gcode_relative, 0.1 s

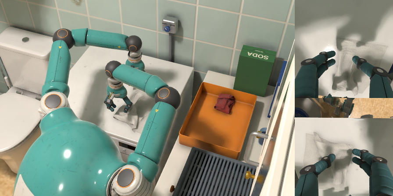R 353 193 913, 0 -1 -100, -48 88 -1, 41, tips 0 -30 146, 12 29 146, -12 28 146. L 515 263 916, -1 0 -100, 48 -88 0, 42, tips 0 30 145, 12 -29 147, -12 -29 147. Base. Camera -292 -765 2181, 45 53 -72, 74 -67 -3

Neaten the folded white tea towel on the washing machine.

T1 G91 G1 X-0.5 Y0.5 Z0.0 A0.3 B0.0 C-0.4 S41.8
T2 G91 G1 X0.5 Y0.3 Z-0.5 A0.0 B0.1 C-0.4 S42.2
